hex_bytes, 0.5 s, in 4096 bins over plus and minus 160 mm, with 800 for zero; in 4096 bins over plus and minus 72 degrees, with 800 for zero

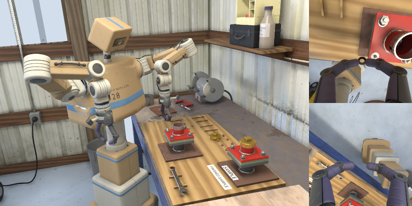R -228 498 1011, 0 100 0, -78 0 63, 24, tips 0 -21 130, 0 20 130. L 28 575 1410, 0 100 0, 35 0 -94, 12, tips 0 18 131, 0 -11 131. Base. Camera 740, -2 32 95, 100 7 0

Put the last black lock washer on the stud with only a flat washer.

8057FE802800800800CE38008008008008008007B19A77A07FB7FACB0FFF800800800800800800800800800
